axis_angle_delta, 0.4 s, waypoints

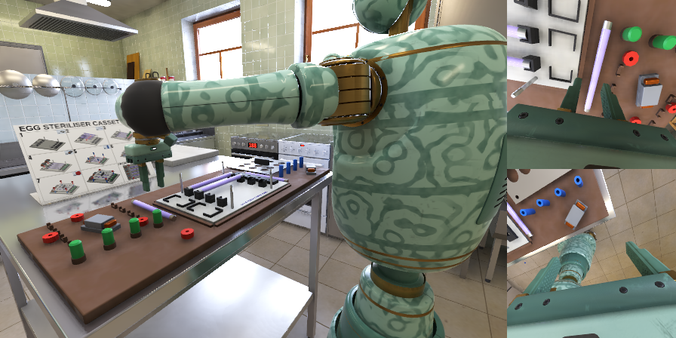R 395 -263 241, 0 0 -100, 0 -100 0, 110. L 515 423 102, 0 0 -100, -17 98 0, 34. Base. Camera -186 653 323, 73 -63 -26, -66 -75 -3

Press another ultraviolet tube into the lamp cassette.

right position: 0.2 0.2 0.0; rotation: -0.73 0.68 0.09 0.1
left position: 0.1 0.1 -0.2; rotation: -0.50 0.87 -0.05 0.2
base: -0.7 -1.2 1.7
